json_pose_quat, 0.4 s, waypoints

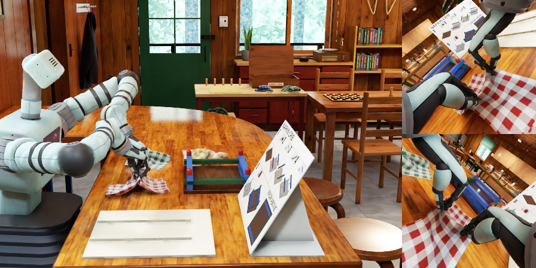R 430 -56 1068, -6 17 -98, 93 38 0, 0, tips 9 43 101, 18 36 103, 4 52 104. L 419 23 1071, -3 -17 -99, -98 21 -1, 0, tips 14 -34 105, 19 -45 106, 4 -47 103. Base. Camera 695 -1695 1626, -3 97 -24, 100 3 0
{"right": {"position": [0.430, -0.056, 1.068], "rotation": [0.073, -0.557, -0.826, -0.051], "gripper": 0.000, "thumb": [0.009, 0.043, 0.101], "index": [0.018, 0.036, 0.103], "middle": [0.004, 0.052, 0.104]}, "left": {"position": [0.419, 0.023, 1.071], "rotation": [0.065, 0.627, -0.774, 0.056], "gripper": 0.000, "thumb": [0.014, -0.034, 0.105], "index": [0.019, -0.045, 0.106], "middle": [0.004, -0.047, 0.103]}, "base": [0.000, 0.000, 0.000]}

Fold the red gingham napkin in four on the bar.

{"right": {"position": [0.430, -0.057, 1.095], "rotation": [0.073, -0.556, -0.826, -0.050], "thumb": [0.015, 0.061, 0.091], "index": [0.014, 0.021, 0.094], "middle": [0.004, 0.047, 0.102]}, "left": {"position": [0.419, 0.026, 1.098], "rotation": [0.064, 0.627, -0.775, 0.056], "thumb": [0.016, -0.064, 0.090], "index": [0.015, -0.021, 0.094], "middle": [0.003, -0.044, 0.101]}}
